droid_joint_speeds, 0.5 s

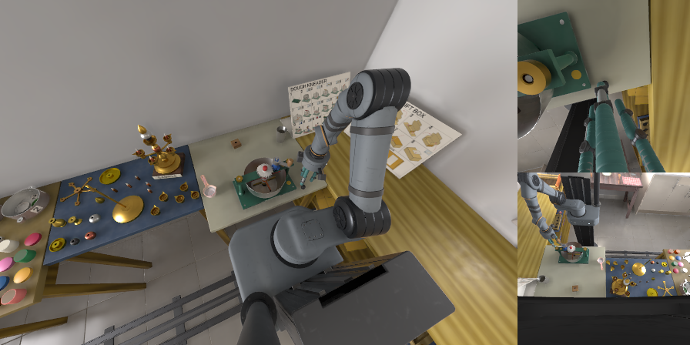R joints 97 -82 32 132 -4 18 -50, 310 -226 94, 0 1 -100, 49 -87 -1, 44. Torso joints 803. Base. Head -22 58. Camera 4 143 823, 49 -20 -85, -37 -93 0

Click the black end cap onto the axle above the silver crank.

[0.00, 0.03, 0.16, -0.01, -0.03, -0.17, 0.03, 0.66, 0.001, 0.000, 0.000, 0.000, 0.00, 0.00]
